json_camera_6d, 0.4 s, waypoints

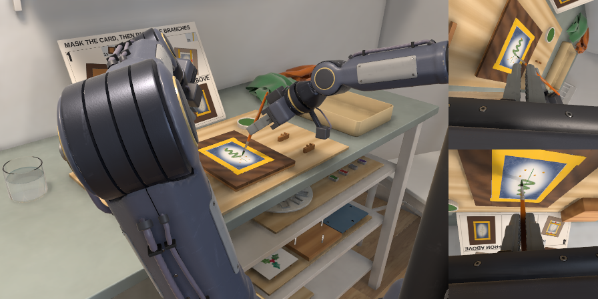R 70 -50 986, -65 41 64, -52 37 -77, 7. L -66 -74 834, 21 27 94, 22 -95 22, 6. Base. Camera 506, 3 -89 -45
{"right": {"position": [0.070, -0.050, 0.986], "rotation": [0.551, 0.834, 0.024, -0.522, 0.368, -0.770], "gripper": 0.007}, "left": {"position": [-0.066, -0.074, 0.834], "rotation": [-0.953, -0.158, 0.260, 0.218, -0.951, 0.220], "gripper": 0.006}, "base": [0.000, 0.000, 0.000]}

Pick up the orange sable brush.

{"right": {"position": [0.076, -0.050, 0.990], "rotation": [0.561, 0.828, 0.020, -0.525, 0.374, -0.764], "gripper": 0.000}, "left": {"position": [-0.066, -0.074, 0.834], "rotation": [-0.952, -0.158, 0.261, 0.219, -0.950, 0.221], "gripper": 0.008}, "base": [0.000, 0.000, 0.000]}
